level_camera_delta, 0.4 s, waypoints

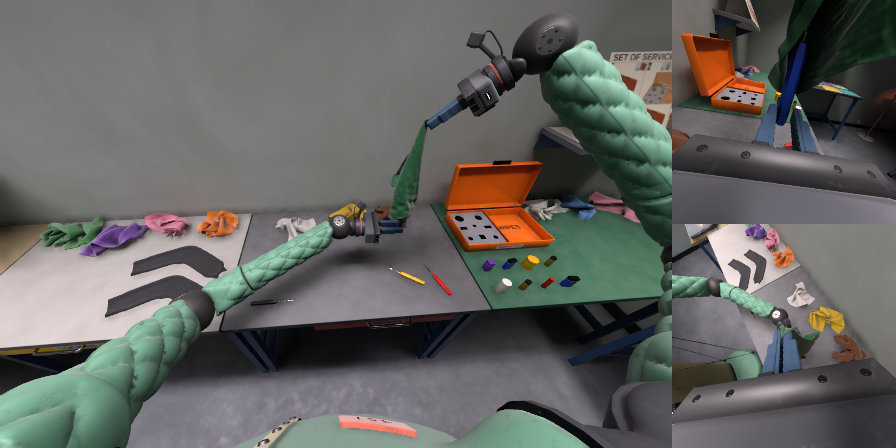R 230 201 549, -69 70 17, 24 0 97, 2. L 218 559 554, 100 0 -1, -1 0 -100, 20. Base. Head -5 44. Camera 1581, 0 70 71, 100 0 0

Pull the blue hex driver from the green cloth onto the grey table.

R500500500500500500502 L501498500500500500500 B500500500
